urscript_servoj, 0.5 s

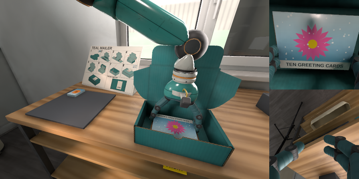R joints 67 65 -53 124 71 -91 -19, 425 -207 932, 23 -1 -97, 1 100 -1, 35, tips 0 -27 145, 12 25 146, -12 25 147. L joints 93 52 -101 98 91 -62 2, 458 168 823, -1 1 -100, -47 88 1, 123, tips 0 74 146, 12 -67 146, -12 -67 147. Torso joints 478. Base. Head 46 24. Camera 173 66 1065, 64 65 -41, 72 -70 0
servoj([1.1640, 1.1382, -0.9296, 2.1692, 1.2411, -1.5902, -0.3322]) # right
rq_move(184) # right
set_thumb([0.000, -0.027, 0.145]) # right
set_index([0.012, 0.025, 0.146]) # right
set_middle([-0.012, 0.025, 0.147]) # right
servoj([1.6301, 0.9114, -1.7644, 1.7101, 1.5884, -1.0775, 0.0428]) # left
rq_move(6) # left
set_thumb([0.000, 0.074, 0.146]) # left
set_index([0.012, -0.067, 0.146]) # left
set_middle([-0.012, -0.067, 0.147]) # left
set_torso([0.478])
set_base([0.000, 0.000, 0.0000])
set_head([0.7983, 0.4270])

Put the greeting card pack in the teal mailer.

set_thumb([0.000, -0.027, 0.146]) # right
set_index([0.012, 0.026, 0.147]) # right
set_middle([-0.012, 0.026, 0.147]) # right
servoj([1.6130, 0.9021, -1.7669, 1.6926, 1.5769, -1.0660, 0.0353]) # left
rq_move(35) # left
set_thumb([0.000, 0.044, 0.152]) # left
set_index([0.012, -0.043, 0.149]) # left
set_middle([-0.012, -0.043, 0.149]) # left
set_base([0.000, 0.000, 0.0001])
